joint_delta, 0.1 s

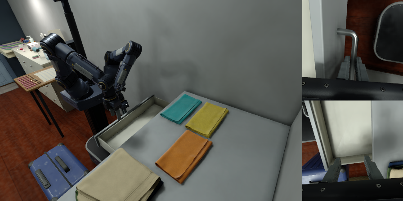R joints -9 36 -3 93 -23 53 -67, 507 -177 987, 3 0 -100, 100 -4 3, 50. L joints -15 71 15 120 -110 39 41, 336 11 777, 20 0 -98, -98 0 -20, 12. Torso joints 575. Base. Camera 1169 -575 1600, -55 60 -58, 77 64 -8

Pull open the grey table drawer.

L499501503509509494495495 B500500500
